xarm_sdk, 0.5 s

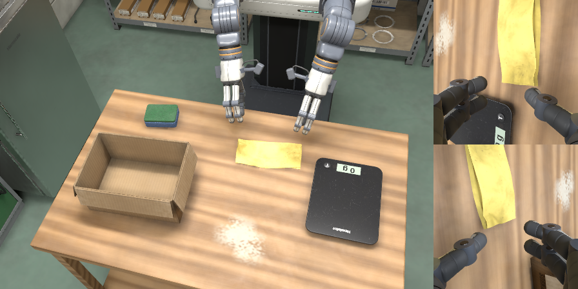R 607 -7 103, 54 22 -81, 83 -3 55, 41, tips 0 -30 145, 12 28 147, -12 28 147. L 607 165 104, 53 -18 -82, -84 -2 -54, 41, tips 0 30 145, 12 -28 146, -12 -28 146. Camera 1315 209 991, -54 -22 -81, -27 96 -9
right.set_servo_cartesian([606.8, -6.6, 103.3, 145.7, -11.6, 96.0])
right.set_gripper_position(273)
right.move_thumb(0.0, -29.7, 145.2)
right.move_index(11.5, 27.9, 146.7)
right.move_middle(-11.5, 28.0, 146.7)
left.set_servo_cartesian([606.5, 165.1, 103.7, -146.8, -9.7, -94.7])
left.set_gripper_position(274)
left.move_thumb(0.0, 29.7, 145.4)
left.move_index(11.5, -28.2, 146.2)
left.move_middle(-11.5, -28.1, 146.3)

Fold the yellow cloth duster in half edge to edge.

right.set_servo_cartesian([623.0, -52.5, 179.0, 140.7, -17.3, 95.7])
right.set_gripper_position(272)
right.move_thumb(0.0, -29.8, 145.2)
right.move_index(11.5, 28.2, 146.8)
right.move_middle(-11.5, 27.7, 146.5)
left.set_servo_cartesian([604.9, 209.6, 179.5, -146.3, -9.4, -91.6])
left.move_thumb(0.0, 29.3, 145.4)
left.move_index(11.5, -29.2, 146.3)
left.move_middle(-11.5, -28.2, 146.2)
